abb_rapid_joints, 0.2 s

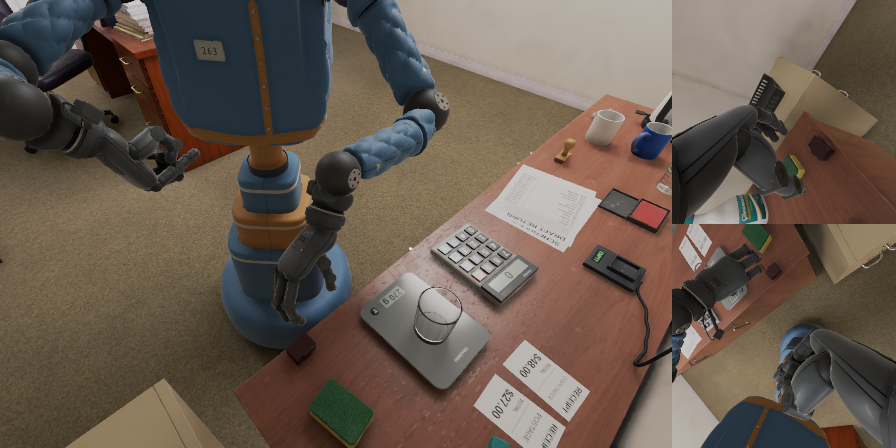R joints 75 19 -66 74 -70 97 -99, 442 -6 342, -82 53 -21, 29 6 -96, 0, tips 24 43 81, 24 48 124, 6 44 75, -13 40 67. L joints 42 34 -47 93 37 -58 -14, 586 201 149, 26 24 -94, -66 75 1, 70, tips 17 -4 124, 28 -90 125, 6 -91 124, -16 -88 121. Torso joints 411. Camera 926 261 678, -70 -3 -71, -5 100 0
T_ROB_R: MoveAbsJ [74.7,19.4,-66.0,73.9,-70.2,96.6,-98.8], vmax, fine, tool0;
T_ROB_R: g_MoveTo 0.0;
T_ROB_R: Set_thumb [24.0,43.3,80.7];
T_ROB_R: Set_index [23.5,47.8,124.0];
T_ROB_R: Set_middle [5.6,43.8,75.4];
T_ROB_R: Set_ring [-13.1,40.2,66.5];
T_ROB_L: MoveAbsJ [41.6,34.2,-46.7,92.8,37.1,-58.2,-13.9], vmax, fine, tool0;
T_ROB_L: g_MoveTo 70.4;
T_ROB_L: Set_thumb [17.3,-3.7,123.8];
T_ROB_L: Set_index [27.5,-90.4,125.0];
T_ROB_L: Set_middle [5.6,-90.8,124.5];
T_ROB_L: Set_ring [-16.3,-87.8,120.9];
Set_torso [411.4];

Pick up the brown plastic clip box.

T_ROB_R: MoveAbsJ [70.3,19.4,-64.9,70.6,-65.8,97.0,-99.3], vmax, fine, tool0;
T_ROB_R: Set_thumb [23.2,44.1,80.8];
T_ROB_R: Set_index [23.6,47.0,124.1];
T_ROB_R: Set_middle [5.6,44.1,75.8];
T_ROB_R: Set_ring [-13.0,40.2,66.4];
T_ROB_L: MoveAbsJ [42.1,29.6,-49.3,84.1,36.5,-52.2,-18.9], vmax, fine, tool0;
T_ROB_L: g_MoveTo 63.0;
T_ROB_L: Set_thumb [17.3,-7.7,123.8];
T_ROB_L: Set_index [27.5,-86.4,125.0];
T_ROB_L: Set_middle [5.6,-85.8,124.5];
T_ROB_L: Set_ring [-16.6,-86.1,120.9];
